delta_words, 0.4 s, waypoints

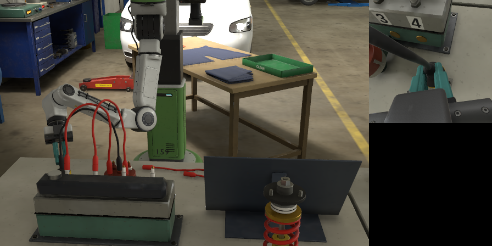R -429 674 1398, 20 70 -68, -96 -1 -29, 17. Base. Camera 1578, 0 36 93, 100 1 0

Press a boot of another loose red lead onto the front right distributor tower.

R away 1 tipaway 0 open 15
